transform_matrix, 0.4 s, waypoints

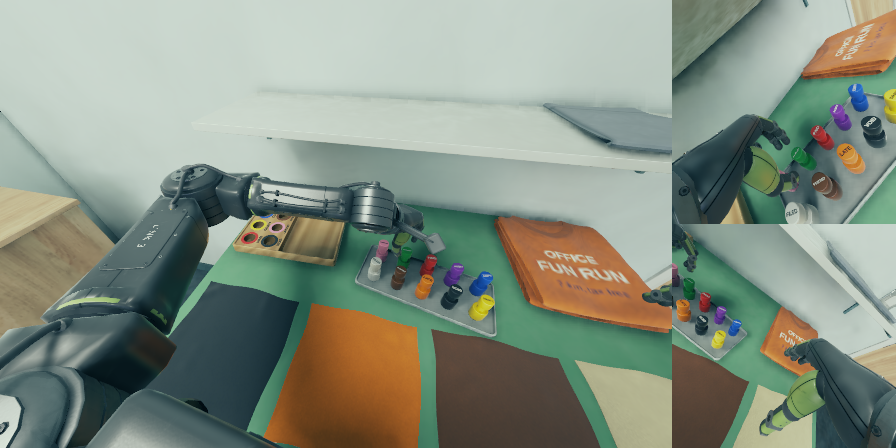R 343 -360 223, 0 0 -100, 100 0 0, 96, tips 15 -12 123, 21 106 124, 4 106 125, -13 107 122, -28 104 102. L 500 -18 119, 15 -9 -98, -89 42 -17, 42, tips 15 -19 124, 24 -76 125, 6 -76 125, -10 -40 66, -21 -39 59. Base. Head 18 42. Camera 100 24 514, 71 23 -67, 31 -95 0
right matrix: 0.000 1.000 -0.001 0.343 1.000 0.000 0.002 -0.360 0.002 -0.001 -1.000 0.223; gripper: 0.096; thumb: 0.015 -0.012 0.123; index: 0.021 0.106 0.124; middle: 0.004 0.106 0.125; ring: -0.013 0.107 0.122; little: -0.028 0.104 0.102
left matrix: -0.433 -0.889 0.151 0.500 -0.901 0.425 -0.088 -0.018 0.014 -0.174 -0.985 0.119; gripper: 0.042; thumb: 0.015 -0.019 0.124; index: 0.024 -0.076 0.125; middle: 0.006 -0.076 0.125; ring: -0.010 -0.040 0.066; little: -0.021 -0.039 0.059
base: 0.000 0.000 0.000
head: 0.316 0.732

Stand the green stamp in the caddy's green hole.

right matrix: 0.000 1.000 0.000 0.343 1.000 0.000 0.002 -0.360 0.002 0.000 -1.000 0.223
left matrix: -0.574 -0.794 0.200 0.528 -0.819 0.557 -0.139 -0.031 -0.001 -0.244 -0.970 0.102; gripper: 0.044; thumb: 0.015 -0.017 0.125; index: 0.024 -0.077 0.126; little: -0.021 -0.039 0.060
